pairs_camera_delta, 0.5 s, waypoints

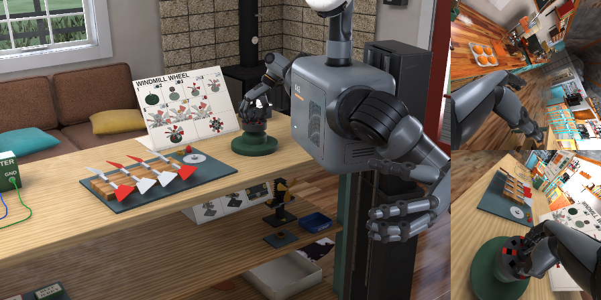R 118 -130 2012, 2 93 37, -98 10 -19, 44, tips 17 18 124, 26 78 124, 6 77 125, -13 42 61. L 235 63 791, -97 -5 22, 19 -67 72, 96, tips 17 13 122, 29 -106 124, 6 -107 125, -18 -107 121. Base. Camera 772, -3 -93 -38

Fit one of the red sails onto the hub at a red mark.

R: position x=-2 y=-34 z=-15 rotation rx=-0.1 ry=+0.2 rz=-0.3 grip=-3 thumb thumb_x=+0 thumb_y=+1 thumb_z=+0 index index_x=+0 index_y=-3 index_z=+0 middle middle_x=+0 middle_y=-1 middle_z=+0 ring ring_x=+0 ring_y=-1 ring_z=+6 | L: position x=+0 y=+0 z=+0 | base forward=+0 left=+0 turn_left=+0.0
